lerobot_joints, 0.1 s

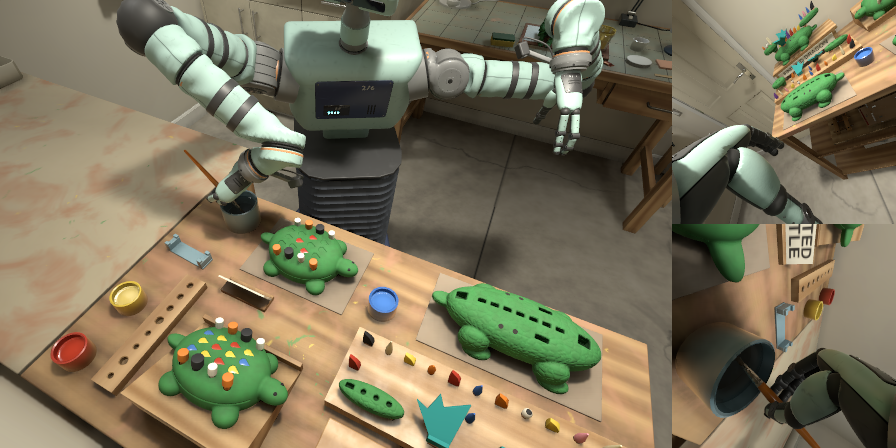R joints 146 62 -130 123 149 -130 138, 407 -301 86, -65 -46 -60, 69 -69 -22, 8, tips 13 27 105, 20 47 105, 5 48 105. L joints 29 87 40 128 140 -133 91, 411 359 206, 0 0 -100, -100 0 0, 81, tips 13 10 103, 18 -89 104, 3 -90 105. Torso joints 113. Base. Camera 1004 -112 632, -67 6 -74, 7 100 2
{"right_j1.pos": 145.8, "right_j2.pos": 62.3, "right_j3.pos": -130.1, "right_j4.pos": 122.9, "right_j5.pos": 148.6, "right_j6.pos": -129.8, "right_j7.pos": 138.1, "right_grip.pos": 10, "right_thumb_x.pos": 12.9, "right_thumb_y.pos": 27.2, "right_thumb_z.pos": 105.0, "right_index_x.pos": 20.0, "right_index_y.pos": 47.4, "right_index_z.pos": 105.4, "right_middle_x.pos": 5.5, "right_middle_y.pos": 47.8, "right_middle_z.pos": 105.2, "left_j1.pos": 28.8, "left_j2.pos": 87.2, "left_j3.pos": 40.1, "left_j4.pos": 128.1, "left_j5.pos": 140.1, "left_j6.pos": -132.7, "left_j7.pos": 91.1, "left_grip.pos": 100, "left_thumb_x.pos": 12.8, "left_thumb_y.pos": 10.3, "left_thumb_z.pos": 103.3, "left_index_x.pos": 17.8, "left_index_y.pos": -89.0, "left_index_z.pos": 104.3, "left_middle_x.pos": 3.4, "left_middle_y.pos": -89.5, "left_middle_z.pos": 105.3, "t1.pos": 113.2, "forward.pos": 0.0, "left.pos": 0.0, "turn_left.pos": 0.0}

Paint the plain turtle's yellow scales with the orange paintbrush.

{"right_j1.pos": 146.5, "right_j2.pos": 61.7, "right_j3.pos": -130.2, "right_j4.pos": 124.5, "right_j5.pos": 149.2, "right_j6.pos": -128.8, "right_j7.pos": 139.2, "right_grip.pos": 0, "right_thumb_x.pos": 13.7, "right_thumb_y.pos": 30.9, "right_thumb_z.pos": 104.5, "right_index_x.pos": 20.2, "right_index_y.pos": 45.3, "right_index_z.pos": 104.9, "right_middle_x.pos": 5.4, "right_middle_y.pos": 46.5, "right_middle_z.pos": 104.6, "left_j1.pos": 28.7, "left_j2.pos": 87.2, "left_j3.pos": 40.2, "left_j4.pos": 128.1, "left_j5.pos": 140.2, "left_j6.pos": -132.7, "left_j7.pos": 91.2, "left_grip.pos": 100, "left_thumb_x.pos": 12.8, "left_thumb_y.pos": 10.3, "left_thumb_z.pos": 103.3, "left_index_x.pos": 17.8, "left_index_y.pos": -89.0, "left_index_z.pos": 104.3, "left_middle_x.pos": 3.4, "left_middle_y.pos": -89.5, "left_middle_z.pos": 105.3, "t1.pos": 113.2, "forward.pos": 0.0, "left.pos": 0.1, "turn_left.pos": 0.0}
